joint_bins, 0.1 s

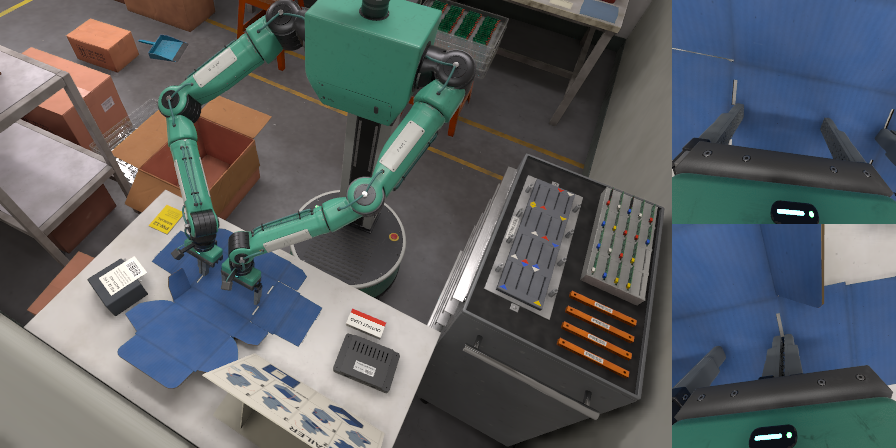R joints 57 37 -87 77 54 -60 56, 658 -263 17, 26 -4 -97, -11 -99 1, 3. L joints 59 -11 -87 39 53 -64 52, 672 -118 17, 22 -2 -98, -8 -100 0, 104. Torso joints 759. Base. Camera 1104 328 1249, -53 -19 -82, -41 91 5

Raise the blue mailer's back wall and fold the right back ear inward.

128 128 128 128 128 128 128 11 128 128 128 128 128 128 128 243 128 128 128 128
